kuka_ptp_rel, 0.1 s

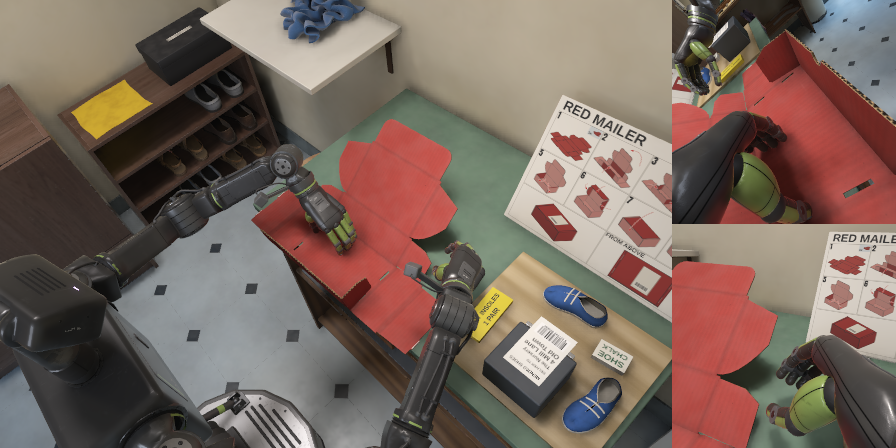R joints 68 44 -54 73 87 -44 21, 671 -212 65, 17 61 -77, 97 3 24, 31, tips 15 24 124, 21 70 125, 4 70 125, -12 70 121, -27 72 110. L joints 71 19 -50 67 88 -87 -48, 556 51 16, 0 -1 -100, -2 100 -1, 78, tips 17 1 124, 21 -92 125, 4 -92 125, -12 -94 122, -28 -95 107. Torso joints 242. Base. Camera 222 -609 1025, 30 54 -79, 74 -66 -17

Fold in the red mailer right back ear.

R: PTP_REL {A1 -2.98, A2 -0.63, A3 1.62, A4 0.04, A5 1.87, A6 3.54, A7 -4.05}
L: GRIP(76.1)
